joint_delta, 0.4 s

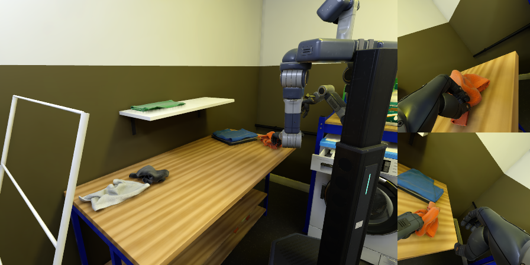R joints 7 -5 -3 134 0 -77 0, 417 -218 1053, 24 -1 -97, 97 -7 24, 42, tips 15 18 124, 21 75 125, 4 75 125, -12 76 121, -28 78 110. L joints -58 10 16 65 -62 -24 67, 490 -106 832, 43 -16 -89, -84 30 -45, 1, tips 15 -35 125, 21 -51 126, 4 -50 125, -13 -47 122, -28 -49 109. Torso joints 700. Base. Camera -669 957 1354, 90 -34 -28, -36 -93 -3

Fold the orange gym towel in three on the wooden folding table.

R500500500500500500500501t500500500i500501500m500500500r500500500l500500500 L500492496527536488464499t504467485i498520491m501508495l500500500 B500500500
